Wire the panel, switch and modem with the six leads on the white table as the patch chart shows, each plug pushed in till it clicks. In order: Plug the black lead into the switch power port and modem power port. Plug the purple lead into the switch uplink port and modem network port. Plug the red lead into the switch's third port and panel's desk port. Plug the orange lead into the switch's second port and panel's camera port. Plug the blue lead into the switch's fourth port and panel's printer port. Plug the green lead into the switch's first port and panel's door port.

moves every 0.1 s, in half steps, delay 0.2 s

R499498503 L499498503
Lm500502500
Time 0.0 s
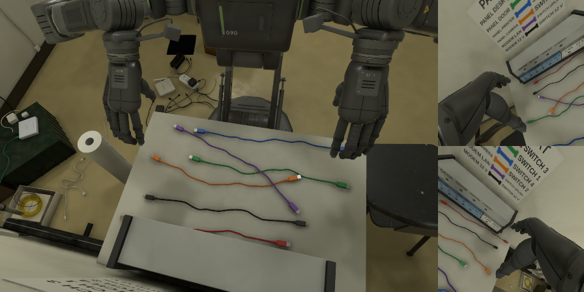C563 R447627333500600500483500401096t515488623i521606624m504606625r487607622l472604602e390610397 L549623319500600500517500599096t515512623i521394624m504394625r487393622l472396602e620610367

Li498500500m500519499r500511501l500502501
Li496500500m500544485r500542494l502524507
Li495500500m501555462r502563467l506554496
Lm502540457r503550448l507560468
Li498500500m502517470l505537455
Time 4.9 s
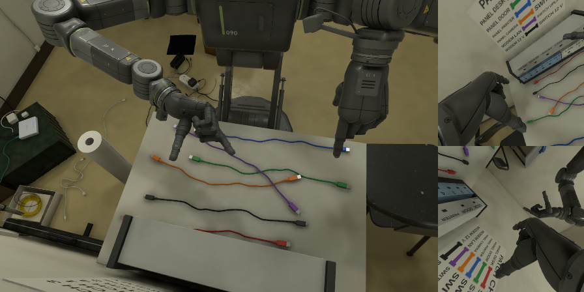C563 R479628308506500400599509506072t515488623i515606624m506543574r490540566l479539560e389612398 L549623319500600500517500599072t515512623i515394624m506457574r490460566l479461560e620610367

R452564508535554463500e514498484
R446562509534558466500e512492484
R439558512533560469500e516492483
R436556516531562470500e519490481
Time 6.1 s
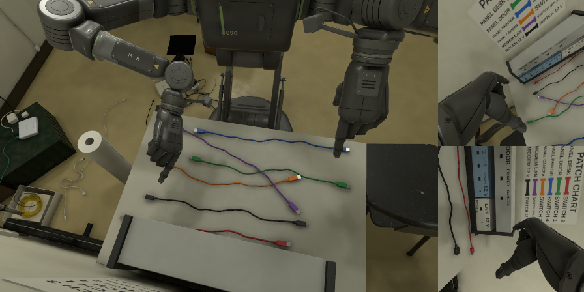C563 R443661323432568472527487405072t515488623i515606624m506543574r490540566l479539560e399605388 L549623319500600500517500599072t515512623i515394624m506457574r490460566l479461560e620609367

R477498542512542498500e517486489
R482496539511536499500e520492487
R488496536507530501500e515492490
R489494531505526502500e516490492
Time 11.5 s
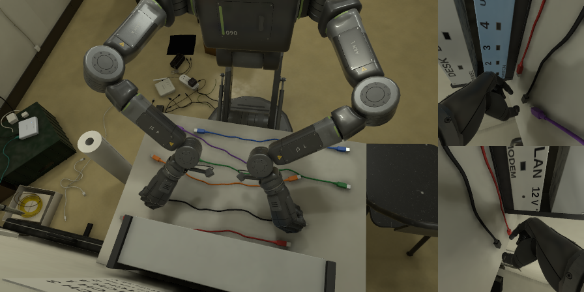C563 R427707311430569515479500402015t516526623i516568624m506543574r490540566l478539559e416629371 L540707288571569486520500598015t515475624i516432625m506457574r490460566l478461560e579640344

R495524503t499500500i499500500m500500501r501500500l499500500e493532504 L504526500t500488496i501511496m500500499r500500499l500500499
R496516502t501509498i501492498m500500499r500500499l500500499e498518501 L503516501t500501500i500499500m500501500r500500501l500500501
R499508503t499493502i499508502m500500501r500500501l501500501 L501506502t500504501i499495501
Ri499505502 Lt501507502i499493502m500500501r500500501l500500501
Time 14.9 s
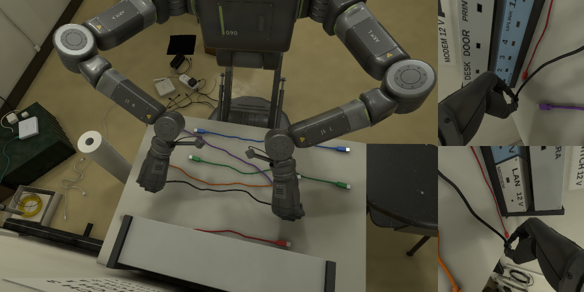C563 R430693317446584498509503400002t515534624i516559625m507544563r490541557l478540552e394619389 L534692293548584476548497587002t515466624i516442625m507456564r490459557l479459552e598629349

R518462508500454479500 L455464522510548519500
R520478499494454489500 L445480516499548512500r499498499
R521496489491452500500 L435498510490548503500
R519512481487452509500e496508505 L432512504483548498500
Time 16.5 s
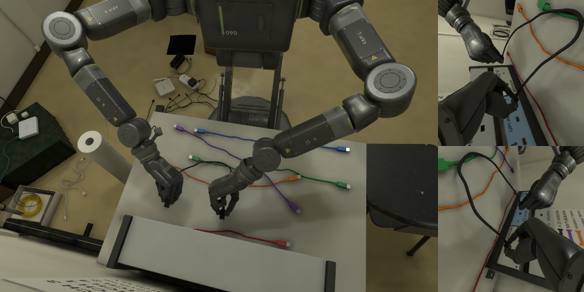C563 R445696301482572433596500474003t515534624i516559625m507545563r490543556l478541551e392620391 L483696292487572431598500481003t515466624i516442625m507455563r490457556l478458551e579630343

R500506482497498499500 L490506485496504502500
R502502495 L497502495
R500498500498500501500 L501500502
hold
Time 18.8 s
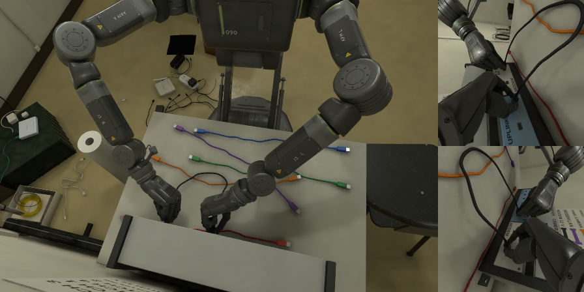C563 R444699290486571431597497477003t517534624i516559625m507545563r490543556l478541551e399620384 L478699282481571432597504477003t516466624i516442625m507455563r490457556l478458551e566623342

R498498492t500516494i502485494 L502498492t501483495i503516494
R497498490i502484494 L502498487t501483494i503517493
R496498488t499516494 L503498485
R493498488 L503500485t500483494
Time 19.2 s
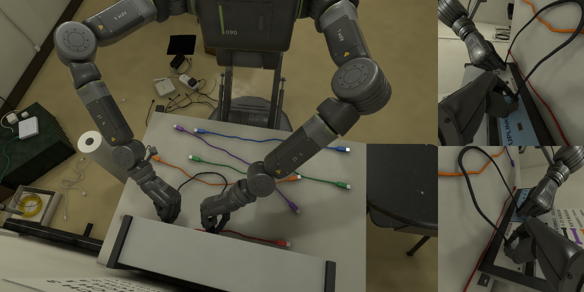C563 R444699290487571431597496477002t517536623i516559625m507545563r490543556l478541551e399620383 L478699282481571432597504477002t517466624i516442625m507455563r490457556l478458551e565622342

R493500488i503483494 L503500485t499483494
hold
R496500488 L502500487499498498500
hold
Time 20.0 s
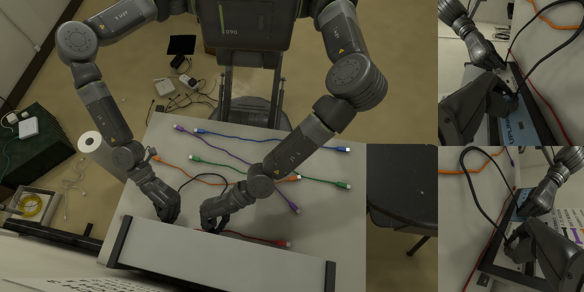C563 R444699290487571431597496477001t517536623i516560625m507545563r490543556l478541551e400619383 L478699281481571432597504477002t517466624i516442625m507455563r490457556l478458551e564621343

hold
hold
R503496505
hold
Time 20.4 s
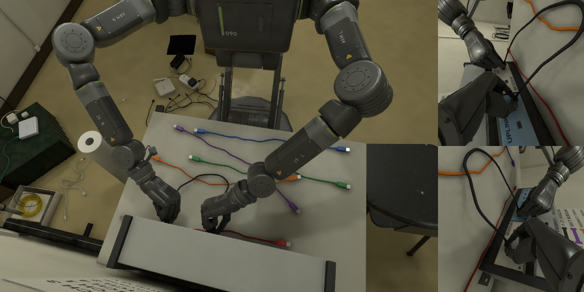C563 R444700290486571431597497477001t515536623i516560625m507545563r490543556l478541551e398620385 L478699281482571432597504477002t514466624i516442625m507455563r490457556l478458551e567624342

hold
R504496507
R505496509
hold
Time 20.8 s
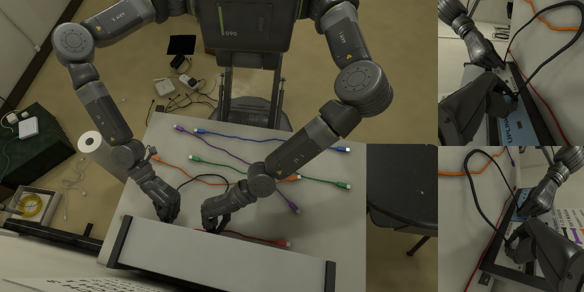C563 R444700291486571431597497477001t514536623i516560625m507545563r490543556l478541551e397620385 L478699282481571432597504477002t514466624i516442625m507455563r490457556l478458551e567624342

hold
hold
R504498498t504518493i504479491 L502498499t504480493i504521492
R500496491t504521492i504476490 L501498493t504477491i504523490
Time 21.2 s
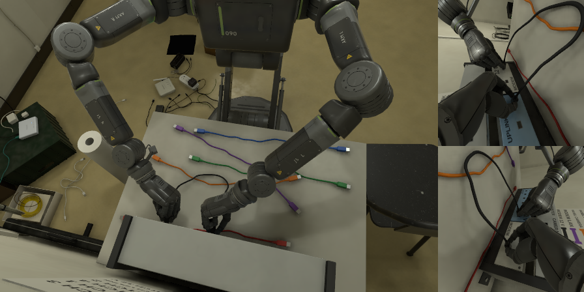C563 R444700291486571431597497477001t513536623i516560625m507545563r490543556l478541551e397620385 L478699282481571432597504477002t514466624i516442625m507455563r490457556l478458551e567624342

R499496485 L498496488i503524489
R500498482t503522491 L499500485
R498500483 L499500485
hold
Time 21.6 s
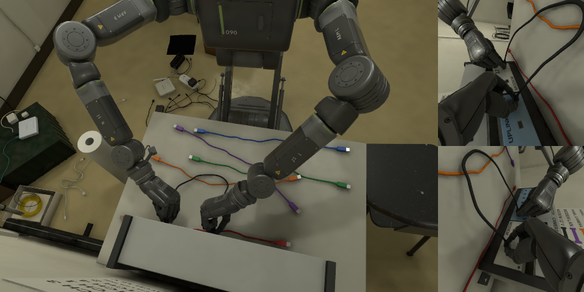C563 R444699290486571431597497477001t516536623i519559625m507545563r490543556l478541551e400619383 L478699281481571432597504477002t516465624i517442625m507455563r490457556l478458551e562621343

R498498488
hold
L504500486
hold
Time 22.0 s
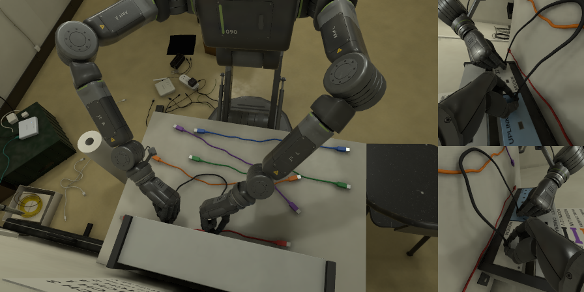C563 R444699289487571431597497477001t517536623i519559626m507545563r490543556l478541551e400619383 L477699281481571432597504477002t517466624i516443625m507455562r490457556l478458551e561620343

hold
R497498495t500511496i500488495 L503498494t500488496i502512496
R499496503500500500500t500499500i500499500 L504496500t499500500i500501500
R499496503i500501500 L505496502498500501500t500501500i500499500
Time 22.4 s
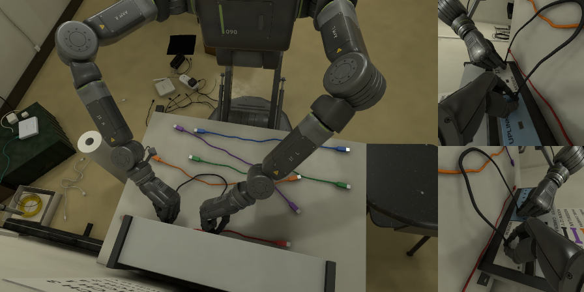C563 R444699290486571431597497477001t517536623i518560626m507545563r490543556l478541551e400619383 L477699281481571432597504477002t517466624i516442625m507455562r490457556l478458551e562621343

R500498504496500502500t500498500i500501500 L503500505496502500500t500502500i500499500
R505502509488500504500t500498500i500501500 L500504516490502503500t500502500i500499500
R508502514482500505500t500498500i500502500 L501504520484500504500t500502500i499498500
R507502517480500506500 L508502516480498504500t501501499
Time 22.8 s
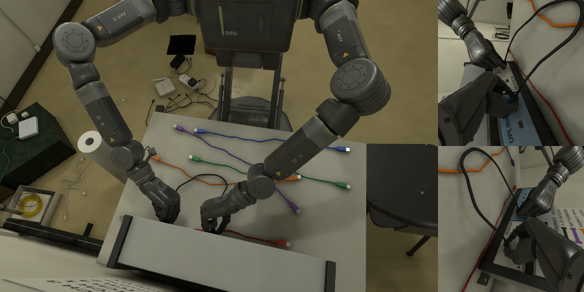C563 R444699290486569429597497478005t516533623i518562626m507545563r490543556l478541551e397622385 L477699281480569430597503476007t516469624i516440626m507455562r490457556l478458551e568627342

R505502518475500509500 L510500515472498503500t501501499
R504506520467500511500 L509504520464498505500t499500500i500498500m500500502r500501502l500501501
R502508521464500513500 L509508520461498507500m500501507r500502506l501502505
R501506520463500511500t500499500i499500499m500499504r500499504l500500502 L507508521463498506500i500498500m500500506r500501504l500501504
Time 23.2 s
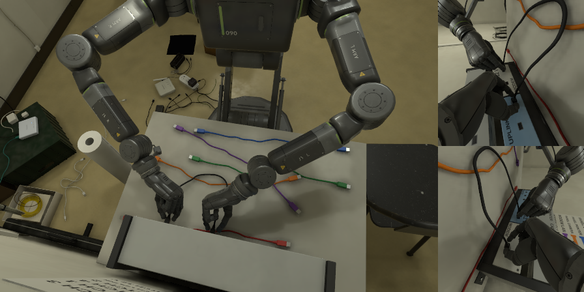C563 R445700293483555418598498478007t516532623i518564626m507545563r490543556l478541551e388643396 L479700285480554419597501477009t517471624i515438626m507455563r490457556l478458551e581652347

R503504514471502509500t499498501i498500500m500498507l500499503 L507504517473500505500t499500501m500502505l501502504
R499502507i498501500m500498507r500498507l501498506 L505500509486500503500m500502504r501502504l501502503
Rt499498501i498501500m500500506l500499504 Lm499501504l501501503
Rm500501505r500501503l500500502
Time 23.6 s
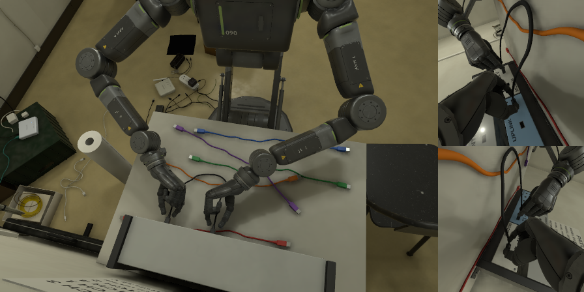C563 R444701296479538410597500477008t516530624i517564626m507543569r490541560l478540554e388661406 L480701287479537410597500477009t516470625i515436626m507457570r490459561l479461556e584669354

Rm500500502r500500502l500500502 Lr500500502l500500501
Rm500500502r500500502 Lm500499502l500500501
Ll500500501
Rr500499501l501500501 Lr499499501
Rr500499501l501500501
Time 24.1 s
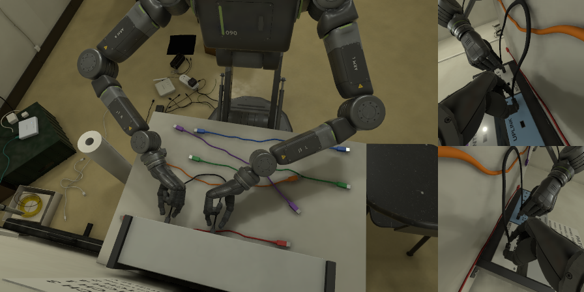C563 R444701295479538410597500477010t515529625i515565625m507543574r490541565l478540558e388662406 L480701287479537410597500477009t515470625i515436626m506457574r491460565l479461559e584669354

hold
Rt500502500i500499500 Lt500497500i500502500
R503498501t499506500i500495500 Lt499493500i500506500
R504498498 L501498502i500506500
R504498498t499505500i500495500 Lt500494500i501507500
Rt500505500i500495500 Lt500494500i501507500
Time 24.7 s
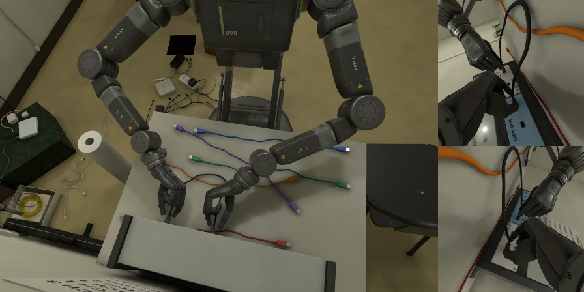C563 R445701295479538410597500477005t515533625i515562626m507543574r490540566l479539559e388662405 L480701287479537410597500477003t515466625i515439626m506457574r490460566l479461559e584669354

Rt501505500i501495500 Lt500494499i501507499
Rt501505500i501494500 Lt500494500i500502499
R503498501t500503499i500497499 L502498499t500491497i501509497m500500499
Rt501511496i502489496m500500498r500500499l500500499 Lt501486495i502516495m500500497r500500497l500499498
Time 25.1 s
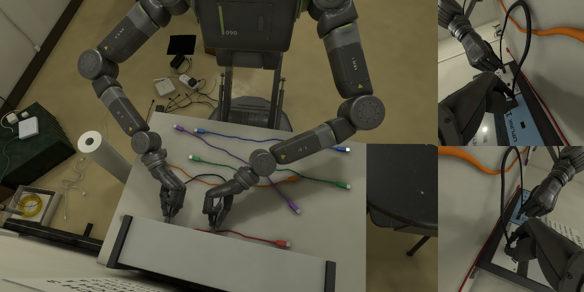C563 R445701295479538410597500477000t515538625i516557626m507543574r490540566l479539559e389662405 L480701287479537410597500477000t515462625i516444627m506457574r490460566l479461559e584669354

Rt502518494i503483494m500500497r500500497l500500497 Lt502482492i504521492l501500497
Rt502519493i503481493m500500497 Lm500500497r500500497l501499497
Rm500500497r500500497l501500498 Lm500500497r500500497l501499498
Rm500500497r500500497l501501498 Lt501486495i498513495m500500497r500500497l501500498
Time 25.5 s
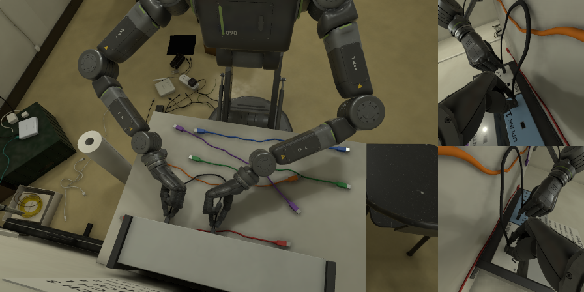C563 R445701295479538410597500477000t515539625i516556626m507544572r490540564l479540557e389662405 L479701287479537410597500477000t516460625i520446626m506456572r490460563l479461557e584669354

R503498501m500500497l501501498 Lt501492497i496507497m500500497r500500497l500500498
Rm500500497r500500497l500500498 Lt501492498m500500497r500499497l500500498
Rm500500497l500500498 Li498508497m500500497l500499498
Rm500500497r500501497l500500498 Lr500499498
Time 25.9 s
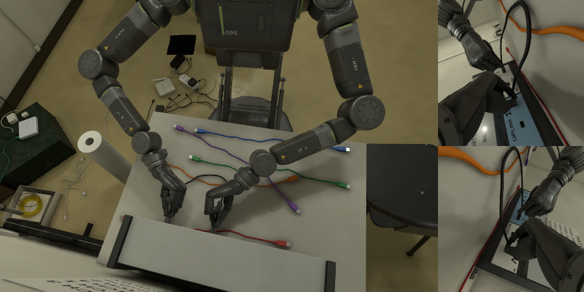C563 R445701295479538410597500477000t515539625i516555626m507544568r490540561l479540554e389662405 L480701287479537410597500478000t513459624i519447626m506456568r490460560l479460554e584669354

Lt503489496i500510496m500499498r500499498l500499498
R500496500m500501497l500501498 Lt504487495i502513495m500499498
R499494498r499501498 L501494497t504485495i502514495r500499499l500499499
R498494496 L500492496t504488496i501511496m500499498r500499499
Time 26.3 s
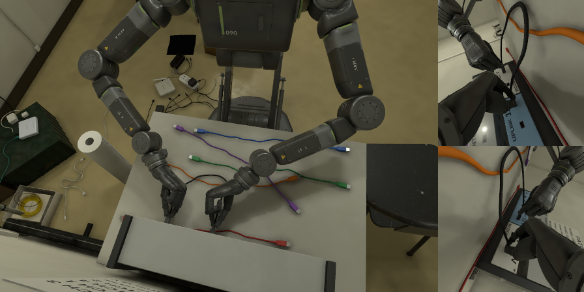C563 R445701295479538410597500477000t515539625i516555626m507544564r490541558l479541552e389662405 L480701287479537410597500478000t512460624i517447626m506456564r490458557l478459552e584669354

R497494495 L498492492i501510496
R497494490r500502499l500501500 L498492488t504486496i502512496r500499499
R495494487 L499492485t504484495i502513495
R492496481 L499492480t505482494i503515494
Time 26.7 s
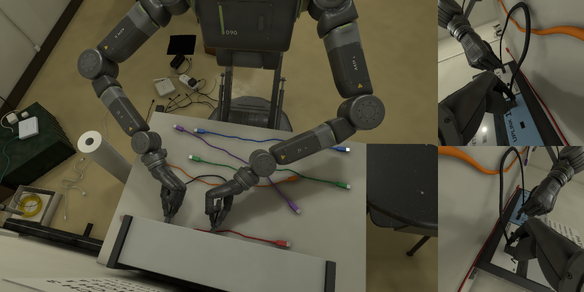C563 R445701295479538410597500477000t515539625i516555626m507545563r490542556l478542551e389661404 L479701287479538410597500477000t512461625i517448625m506455562r490458556l478458551e584668354

R490498478 L498492474t505481493i503516493
R490498476 L497494472t504481493
R491500475 L496498471
R489502474 L496498468
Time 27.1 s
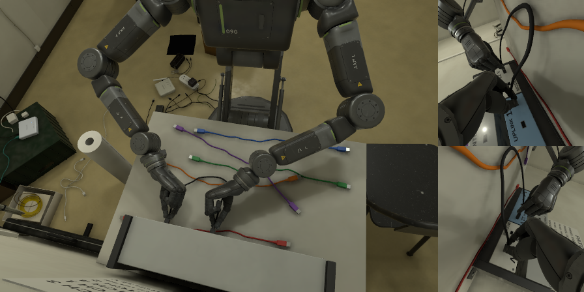C563 R445700294479538410597500478000t516539625i516555626m507545563r490543556l478542551e389660403 L479700286479538410597500477000t515460625i520450625m506455562r490457556l478458551e583668353

L496496471
R490502476
hold
hold
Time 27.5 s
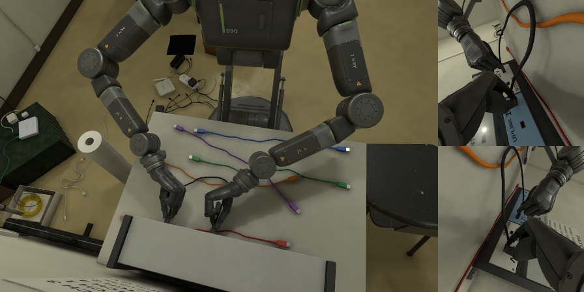C563 R445700293480538410598500478000t516538625i516555626m507545563r490543556l478542551e390660402 L479701285479538410597500477000t517460625i520454624m506455562r490457556l478458551e582667353

hold
R494500489 L500494487
R498498501500500500500t500513496i502489496m500500501r500500501l501499501 L502494499500500500500t500488496i499505498m500501502r500500501
R500498504t499495500i500507500m500498504r500500503l501498503 L502494504t499507500i497489502m500502506r500503503l501502503
R503494510502500499500t499478500i499523500m500498507r500499506l500499505 L503492510t499525500i498470502m500500508r500503506l500501505
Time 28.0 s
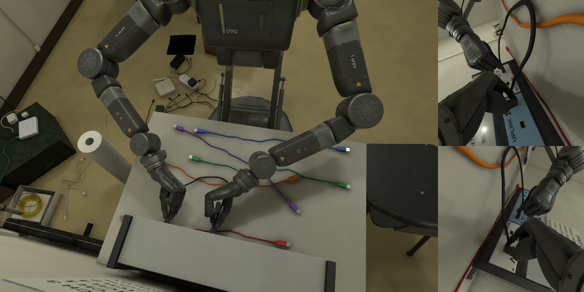C563 R445700293480538410598500478000t516538625i516555626m507545563r490543556l478542551e389660403 L479701286479538410597500477000t516460625i519453624m506455563r490457556l478458551e583668353

R505478522512500498500t500474499i499527499m500499506r500497508l501498507 L506480520504500500500t500529500i497467501m500501509r500501505l501502507
R506460542522502495500t500479499r500498506l500499505 L512468530512500498500t500522499i497466499m500500506r500500504l500501505
R504448568529512491500m499501505r500498503l501499503 L525462539518498495500i498487499
R507450589533522489500t500497500i500502500r500500502e471424522 L536458542520496494500i499498500r500500502
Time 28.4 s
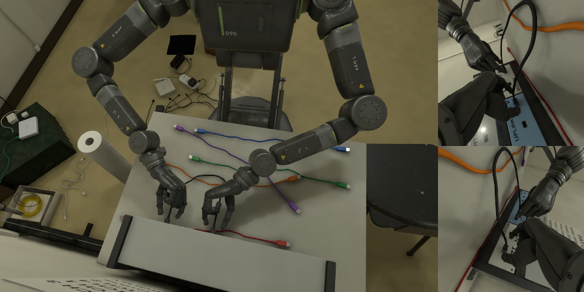C563 R445697297480545413597499477033t515514624i515580625m507543570r490540564l479539558e386652403 L480698289479541411597500477033t515486625i516420625m506456573r490460563l479461558e586665352

R511460601528536489500l500500501e478462527 L554462537519488497500r500500502
R510472604519548492500m500500501 L570466529515480499500r500500502l501500501
R510478604512556493500 L584474521512476498500
R508476600511556494500 L586474517509474500500e560482523
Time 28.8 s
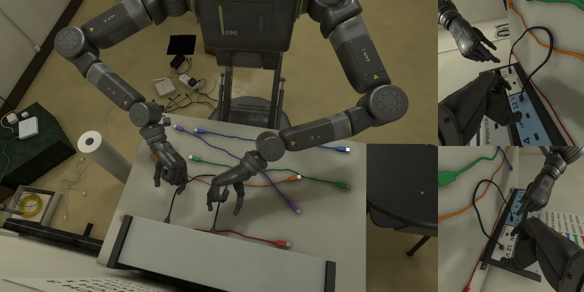C563 R446690317466562430590499456037t515511624i515582625m506544574r490540566l479539560e381644409 L490691296487553416599501485038t515490624i515417625m506456574r490460565l479461559e595656352

R509480597509556495500 L587478515509472500500
R509484593509556495500 L587480515509472500500t499499500
R508494584505558497500e537528442 L584488514509468500500
R508502570504556498500 L577494513509468500500
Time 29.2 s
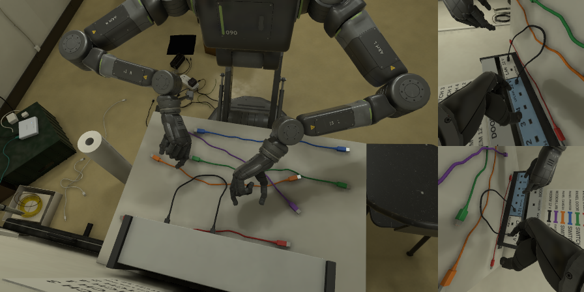C563 R447686338445568452566500425037t515511624i515582625m506543574r490540566l478539560e383648406 L509687300503558419600501504037t515489624i515418625m506456574r490460566l479461560e607653358

R508506553502544499500 L557500508507472501500
R504506534500532500500 L534504504504480500500
R503504523500524500500 L520506503503486501500
R510506522500520500500e528494460 L516506505503486501500
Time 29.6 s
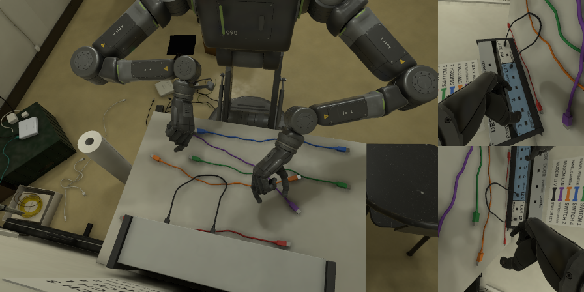C563 R447687350434570472540500408037t515511624i515582625m506543574r490540566l478539560e391654396 L522687302518562424597501523037t515489624i515418625m506456574r490460566l479461560e612654361

R512506523500518500500e530424434 L518506504503486501500
R508506528500524500500e544360413 L521506505503484501500
R500506534501532502500e572336410 L525508505505482502500
R498508539501538502500e590362423 L528510506505480502500
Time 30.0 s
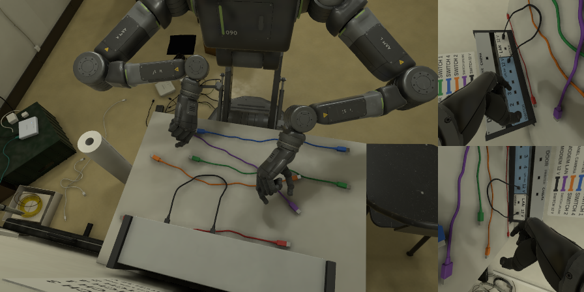C563 R449689355431570481526500403037t515511624i515582625m506543574r490540566l478539560e398641384 L526689303525564427594501533037t515489624i515418625m506456574r490460566l479461560e613655362

R499510546501544502500e599398436 L531512506505478502500
R502514551502550499500e598434450 L532514505505476502500
R503514553502550499500e582462463 L530516505505476502500
R504518550502546499500e563490473 L525522505504476503500
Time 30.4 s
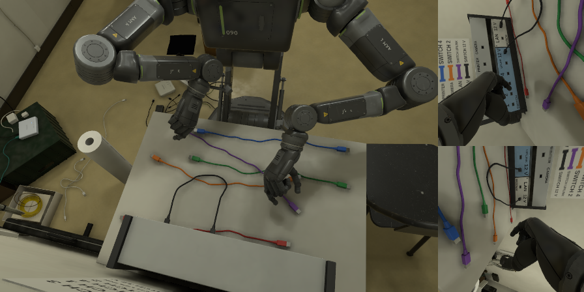C563 R448691365428569502497500400037t515511624i515582625m506543574r490540566l478539560e417619371 L532692304534567435588501547037t515489624i515418625m506456574r490460566l479461560e613657363

R505524538502540499500e544510481 L515524503503480501500
R503532523502532499500e525528487 L506530503502486499500
R499534512500526500500e515528490 L501528502500490500500
R498532505500520500500e514520492 L499524503500494500500
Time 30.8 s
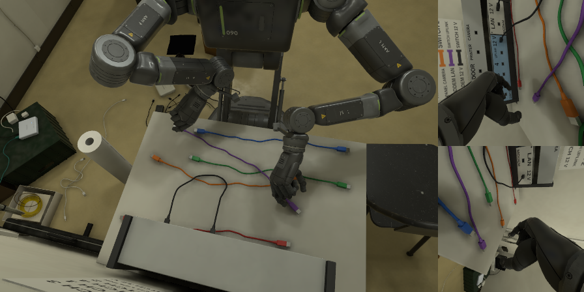C563 R449696373431569523469500405037t515511624i515582625m506543574r490540566l478539560e427619367 L537698304542569442581500559037t515489624i515418625m506456574r490460566l479461560e612660364

R499524503500512500500e511510494 L497514504
Re505502497
L498500501
R501498502499500498500
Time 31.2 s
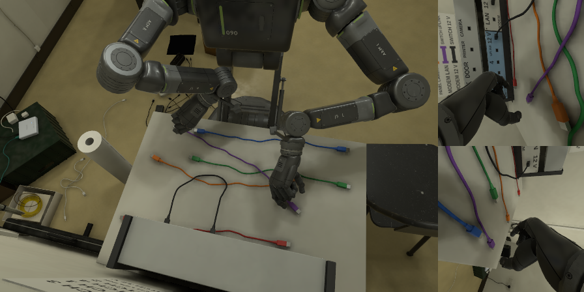C563 R449701374434569529460500409037t515511624i515582625m506543574r490540566l478539560e429622365 L537701304544570443579500561037t515489624i515418625m506456574r490460566l479461560e611662364

hold
R498498501
hold
L498496501500498500500
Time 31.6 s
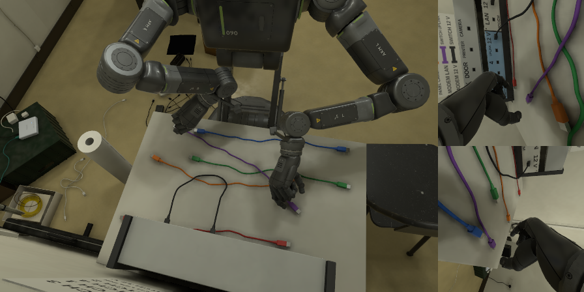C563 R449701374434569529459500409037t515511624i515582625m506543574r490540566l478539560e429622366 L537702304544570443579500561037t515489624i515418625m506456574r490460566l479461560e611662364

L496496502
hold
hold
hold
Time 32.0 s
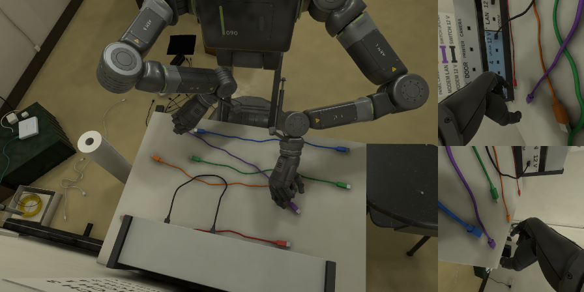C563 R449701374434569529460500409037t515511624i515582625m506543574r490540566l478539560e429622366 L536701304544570444579500562037t515489624i515418625m506456574r490460566l479461560e610662364

R495524503500504500500t500505500i500494500 L504520495500496500500t500494500i500506500
R489546506500508500500t500511500i500489500 L506544490500492500500t500489500i500511500
R488556507500510500500t500511500i500488500 L508556489500490500500t500489500i500512500
R489548506500508500500t500510500i500489500 L505546493497492499500t500490500i500512500
R494536506t500510500i500489500 L503534496499494498500t500491500i500512500
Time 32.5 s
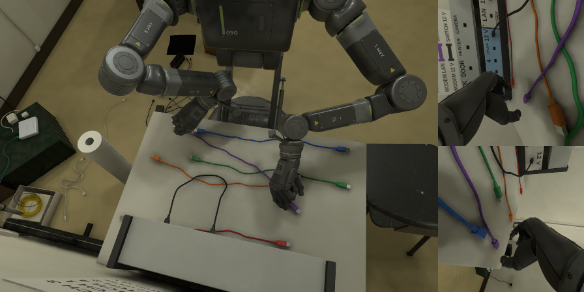C563 R448707374435569532456500410026t515518625i515575625m506543574r490540566l478539560e429628365 L537707303546570445576500565026t515481624i515425625m506456574r490460566l479461560e609666364

R497520504t499510500i500489500 L500518500500498500500t500492500i501512500
R499508503t500511500i500495500 L499508503t501491500i501506500e499498498
Rt500504500i501495500 Lt500496500
Rt500504500 Lt501497499i501506498l500500499
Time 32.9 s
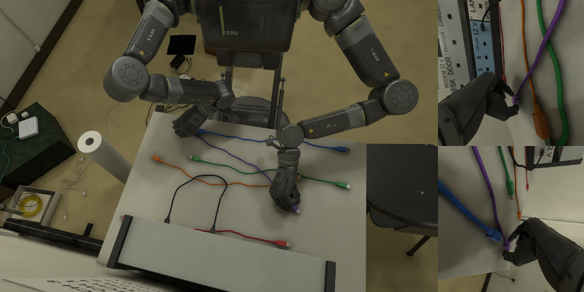C563 R447714375436569534454500411007t515530625i515561625m506543574r490540566l478539560e429632365 L538714302548570447574500567008t515471624i515440626m506456574r490460566l479461560e608668365

Rt501504498i501494498m500500499r500500499l500500499 Lt501494497i502512496m500500497r500500497l500500497
Rt501510496i501490496m500500497r500500497l501500497 Lt501489496i502515495
Rt501514495i502486495 Li502512496m500500497r500500497l501500497
Rt501509497i501492497m500500497r500500497l501501497 Lt501487496m500500497r500500497l501500498
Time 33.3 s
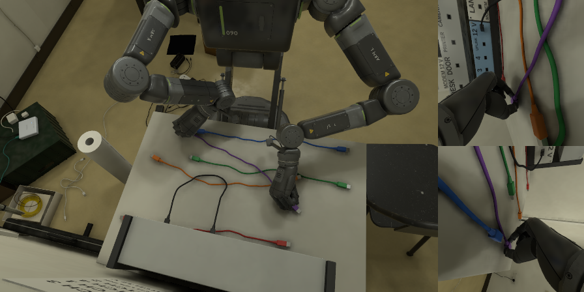C563 R447714375436569533454500411003t515533624i516559625m506543574r490540566l478539559e429632365 L538714302548569447574500567004t515469623i516443625m506456572r490460564l479461558e608668365

Rt501505499i501496499m500500497r500500497l501500498 Lm500500497l501500498
Rm500500497r500500497l500500498 Lm500500497r500500497l500500498
R496500502m500500497r500500497l500500498 Lt501488497m500500497l500500498
Rm500500497r500501498l500501498 Lm500500497r499500497l500500498
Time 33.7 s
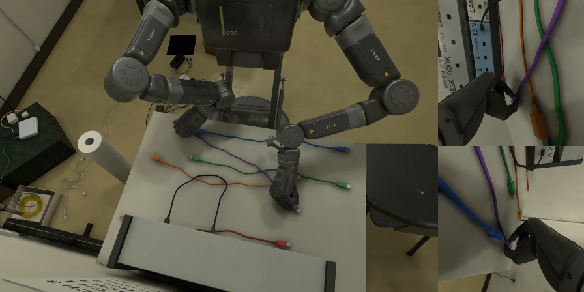C563 R447714375436569533454500411003t515534624i516559625m506544570r490540561l479540556e429632365 L538714302548569447574500567003t515468623i517444625m506456569r491460561l479461555e608668365

hold
Rt501507498i501494498m500500497r500501499l500501499 Lm500500497r500499498l500499498
Rt501508498i501493498r500501498l500501498
Rt501510497i501491497m500501498
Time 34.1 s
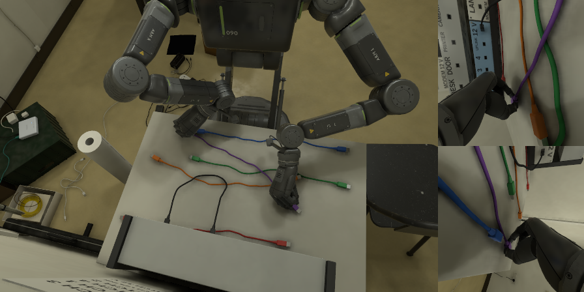C563 R446714375436569533454500411003t515533624i516559625m506544566r490541559l479541553e429632365 L538714302548570447574500567003t515468624i517443625m506456564r490460557l479460552e608668365

R499486503498498496500t501512496i501489496m500501498r499501498 L501488506501500502500t502488497m500499499r499498499l500499499
R498460501495492491500t501513496i502488496e483458507 L504470512504500503500
R498438488494482485500t501508497i501492497r499501499l500500499 L508452523508502507500
R498434467496472480500t501504499i501496499 L513444536514504513500
R501436447496462475500m500500501l500500501 L509442543520512516500
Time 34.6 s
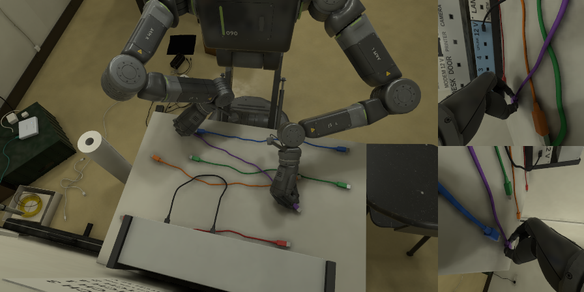C563 R446709374438572530458500409003t515534624i516559625m506545563r490542557l478542552e426625367 L539711303547571448574500567003t515468624i517443625m507455563r490458556l478459551e610665365

R502438431497456472500r500500501 L499440541525522516500
R502438422498452471500t500507498i500494498 L486436533525530514500
R501440420497452470500t501508498i501492498l501500500e399458590 L472438524521536509500
R501440420496450471500t501509497i501491497m500500499r500501499e400484597 L464438517518540508500
